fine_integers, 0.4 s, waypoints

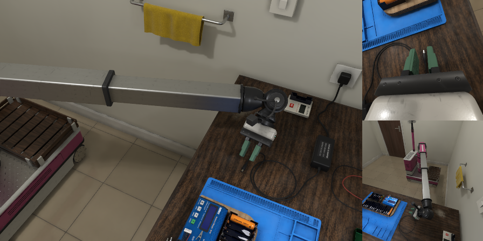R 221 -1252 818, -79 10 -61, 13 99 0, 22. Camera -360 -1309 1568, 61 30 -73, 44 -90 0
22087,-125161,81798,-1413,-22201,-658,2202

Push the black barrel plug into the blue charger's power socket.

21142,-125066,78434,-1536,-22239,-636,2202
